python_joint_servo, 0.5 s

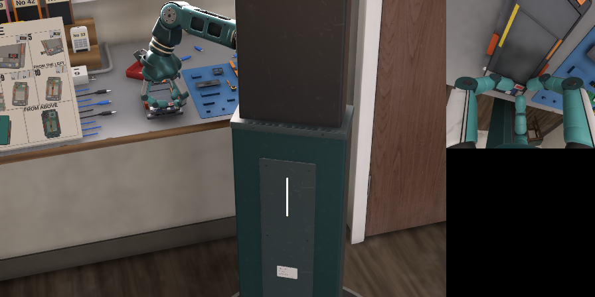R joints -75 8 88 21 -75 134, 157 364 28, 8 -15 -99, 48 -86 17, 25, tips 0 -22 137, 17 10 137, -18 10 137. Torso joints 821. Base. Camera -1395 -237 979, 80 24 -55, 26 -96 -5
arm.servo_j([-1.305, 0.146, 1.543, 0.370, -1.307, 2.343])
arm.gripper.move(0.025)
arm.move_thumb(0.000, -0.022, 0.137)
arm.move_index(0.017, 0.010, 0.137)
arm.move_middle(-0.018, 0.010, 0.137)
torso.move(0.821)
base.move(0.000, 0.000, 0.000)

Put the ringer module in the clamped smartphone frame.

arm.servo_j([-1.164, 0.218, 1.430, 0.708, -1.545, 1.921])
arm.gripper.move(0.024)
arm.move_thumb(0.000, -0.020, 0.136)
arm.move_index(0.016, 0.009, 0.137)
